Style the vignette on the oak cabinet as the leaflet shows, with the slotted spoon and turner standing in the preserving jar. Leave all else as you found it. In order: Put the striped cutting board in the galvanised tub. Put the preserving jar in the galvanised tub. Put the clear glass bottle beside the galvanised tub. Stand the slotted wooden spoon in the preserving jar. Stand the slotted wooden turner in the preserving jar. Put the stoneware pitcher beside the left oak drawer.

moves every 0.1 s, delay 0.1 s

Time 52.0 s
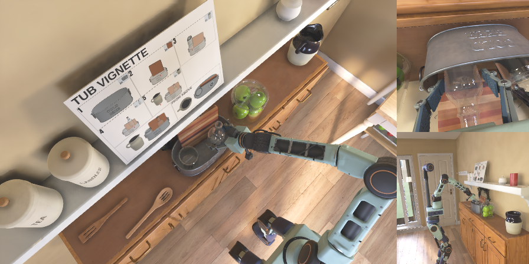C569 R520757345447576538441500419092e621659279

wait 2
R507491495
R514481490
R519472487500500499500
R518472485498501499497
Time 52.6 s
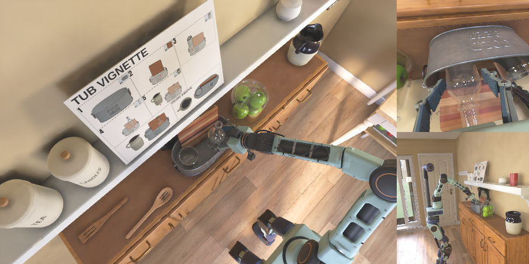C569 R524751342448576539441500419092e628657274

R511477481493506499500
R501486476488512499492
R489495471485516498500
R481501467482518497495e470486495
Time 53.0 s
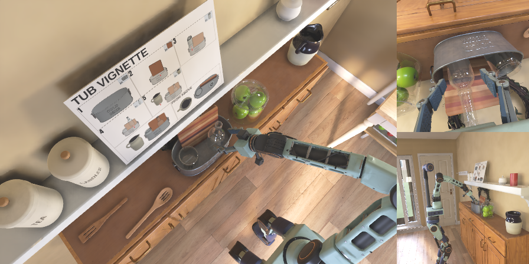C569 R527743333453581535431492428083e627651266

R476505465481519497500e466490501
R472508464482519498495e464492503
R468510462482519498500
R465511462482518498495
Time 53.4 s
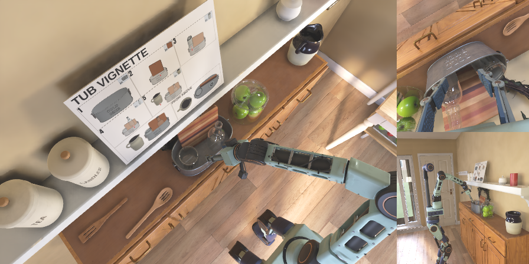C569 R516746318465591523413478455074e611648267

R464513463482518498500
R463515464483518498495e464510518
R462516466483518498500e465514521
R461517469483517498495e464517521
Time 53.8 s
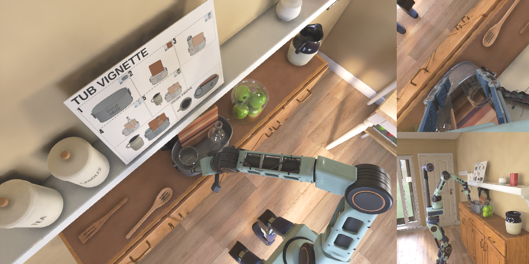C569 R502751304472595509405473484064e598650272

R459520470483518499500e462521521
R459522472483518499496e463523520
R459522474483518499500e463526518
R458522476483518499500e464528517
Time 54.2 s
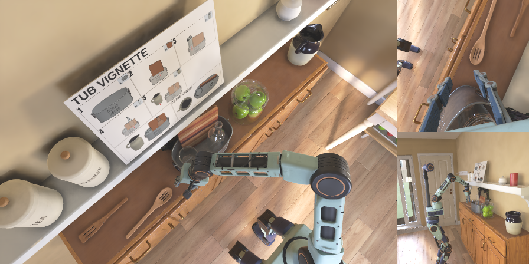C569 R482760289475596489405477520055e577661283

R458524476483519499500e465531515
R459524477483519499500e468532513
R458524477483518499500e469533511
R460522479485517499500e471531508
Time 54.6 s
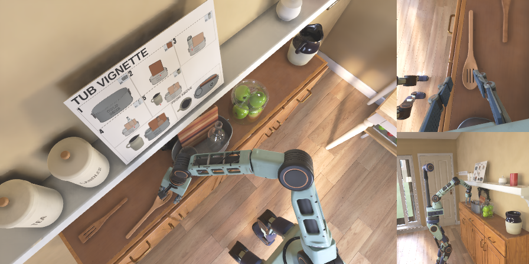C569 R464771279472592472415490551055e561676288

R470516483488514500500e480523504
R480510488492510501500e488516503
R490504495496505501500e496508502
hold
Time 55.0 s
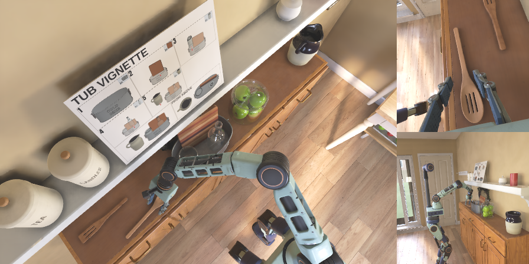C569 R452778272468587463425501566055e555684290

hold
R500499500
hold
hold
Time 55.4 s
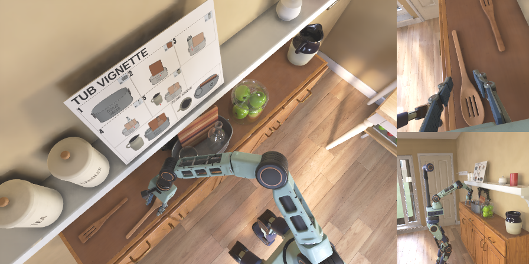C569 R452778272467587462425501567055e555684290

R500501500500500500494
R500504501
R499506501
R499506501501501501500
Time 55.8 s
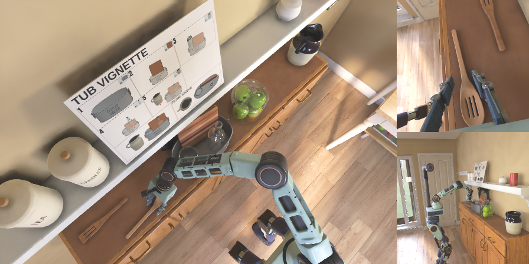C569 R451779272467587462425501567049e555684290

R500505501501501501488
R500505501
R500506501
R500506500
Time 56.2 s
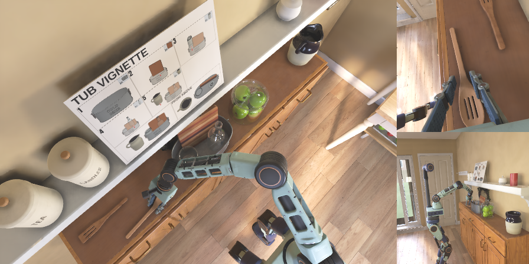C569 R451781273466587463426500567037e554685290

R500506500
R500506500
R500500500500500500497
R500500500500500500509
